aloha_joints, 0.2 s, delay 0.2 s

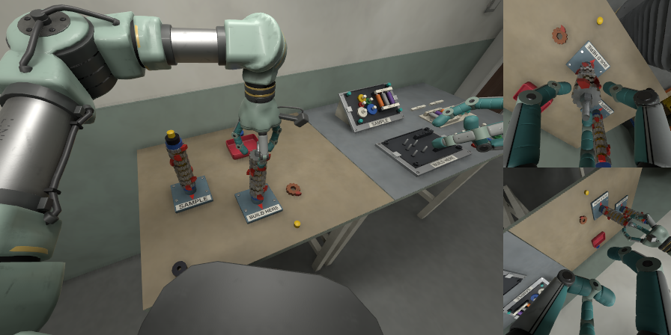R joints 112 78 -89 105 152 -87 -10, 456 -317 312, 30 64 -71, 30 64 71, 60, tips 0 28 102, 37 21 147, -37 22 147. L joints 110 18 -99 93 142 -104 122, 491 41 212, 0 0 -100, -96 -28 0, 56, tips 0 36 147, 31 -18 146, -31 -18 147. Torso joints 313. Base. Head 7 45. Camera 106 8 550, 70 9 -71, 13 -99 0
[1.927, 0.314, -1.732, 1.623, 2.473, -1.815, 2.128, 0.39, 0.000, 0.036, 0.147, 0.031, -0.018, 0.146, -0.031, -0.018, 0.147, 1.960, 1.355, -1.557, 1.831, 2.645, -1.510, -0.171, 0.42, 0.000, 0.028, 0.102, 0.037, 0.021, 0.147, -0.037, 0.022, 0.147, 0.313, 0.000, 0.000, 0.000, 0.128, 0.788]

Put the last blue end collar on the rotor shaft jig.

[2.057, 0.306, -1.727, 1.559, 2.624, -1.910, 2.102, 0.39, 0.000, 0.036, 0.147, 0.031, -0.018, 0.146, -0.030, -0.017, 0.147, 1.960, 1.355, -1.557, 1.832, 2.645, -1.510, -0.171, 0.42, 0.000, 0.028, 0.101, 0.037, 0.021, 0.146, -0.037, 0.021, 0.147, 0.313, 0.000, 0.000, 0.000, 0.130, 0.788]
